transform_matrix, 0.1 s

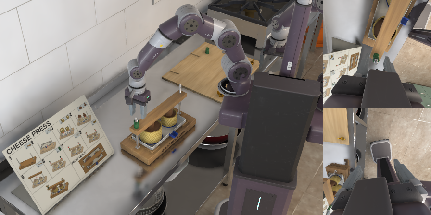R 280 48 300, 0 0 -100, 0 -100 0, 94. L -118 550 228, -1 0 -100, -21 -98 0, 42. Base. Camera -1354 88 1361, 74 21 -64, 28 -96 0
right matrix: 1.000 0.000 0.001 0.280 0.000 -1.000 -0.003 0.048 0.001 0.003 -1.000 0.300; gripper: 0.094
left matrix: 0.979 -0.206 -0.006 -0.118 -0.206 -0.979 0.001 0.550 -0.006 0.000 -1.000 0.228; gripper: 0.042
base: 0.000 0.000 0.000

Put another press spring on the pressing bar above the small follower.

right matrix: 1.000 0.000 0.000 0.281 0.000 -1.000 -0.003 0.047 0.000 0.003 -1.000 0.299
left matrix: 0.980 -0.197 -0.006 -0.060 -0.197 -0.980 0.000 0.536 -0.006 0.001 -1.000 0.242
